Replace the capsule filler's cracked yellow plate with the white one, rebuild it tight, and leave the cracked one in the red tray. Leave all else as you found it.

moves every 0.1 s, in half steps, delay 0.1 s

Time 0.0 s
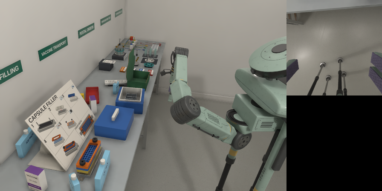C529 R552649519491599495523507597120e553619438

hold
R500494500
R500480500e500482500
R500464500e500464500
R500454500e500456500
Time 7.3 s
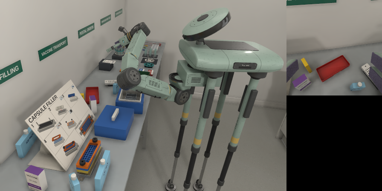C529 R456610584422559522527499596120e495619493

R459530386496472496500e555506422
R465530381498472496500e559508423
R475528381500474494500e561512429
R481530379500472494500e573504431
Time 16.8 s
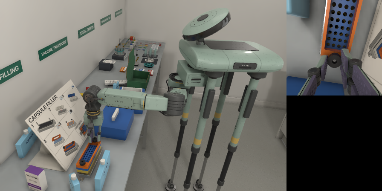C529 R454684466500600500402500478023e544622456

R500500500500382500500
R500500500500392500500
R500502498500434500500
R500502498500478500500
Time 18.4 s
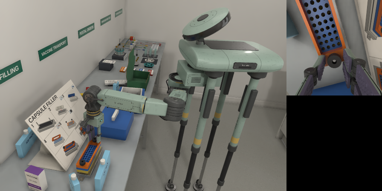C529 R454684466500600500425500566033e543630453

R498500500500614500500
R498500500500616500500
R500500500500618500500
R502500500500618500500
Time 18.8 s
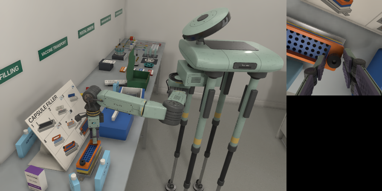C529 R454684466500600500502500600033e542634453

R500502500500616500500
R500500500500616500500
R500500500500618500500
R500500500500616500500
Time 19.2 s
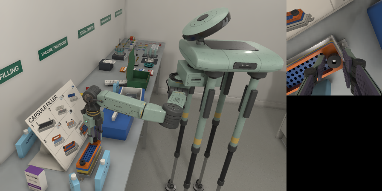C529 R454684466500600500579500561033e542637452

R500500500500616500500
R500500500500616500500e498490502
R500500500500614500500
R500500500500614500500
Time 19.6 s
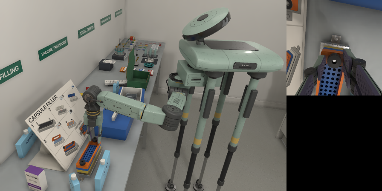C529 R454684466500600500597500478033e542637452

R500502500500616500500
R500500500500600500482
R500500500500516500500
R500500500500430500500
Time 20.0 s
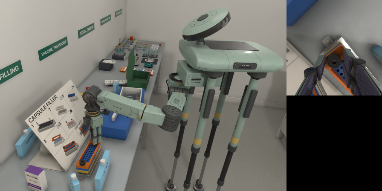C529 R454684466500600500557500418031e541639452

R500500500500388500500
R500500500500384500500
R500500500500384500500
R500500500500380500500
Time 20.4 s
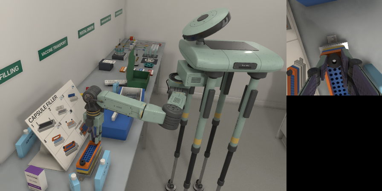C529 R454684466500600500599500485024e542636452

R500500500500380500500
R500500500500384500500
R500500500500384500500
R500500500500380500500
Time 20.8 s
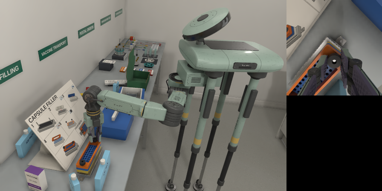C529 R454684466500600500573500568024e543632453

R500500500500382500500
R500500500500382500500
R500500500500382500500
R500500500500382500500
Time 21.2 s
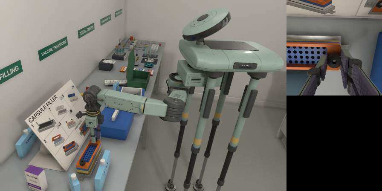C529 R454684466500600500492500600024e543627454

R500500500500384500500
R500500500500380500500
R500500500500384500500e500494502
R500500500500384500500e500506498
